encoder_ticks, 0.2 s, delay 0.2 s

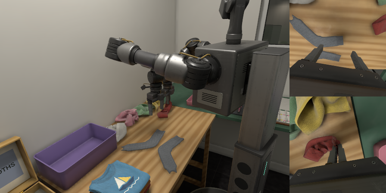R joints 94 9 -124 84 -63 6 -20, 552 -145 71, 1 -9 -100, 9 -99 9, 6. L joints 104 20 -114 130 -67 -2 20, 389 152 162, 0 0 -100, 6 -100 0, 90. Torso joints 758. Base. Camera -331 881 662, 69 -62 -37, -68 -74 -4
3121,2151,641,2999,1335,2117,1816,6,3232,2280,751,3531,1288,2027,2279,90,758,0,0,2048

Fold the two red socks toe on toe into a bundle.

3131,2122,637,2991,1307,2125,1826,6,3232,2280,751,3531,1288,2027,2280,90,758,0,0,2048
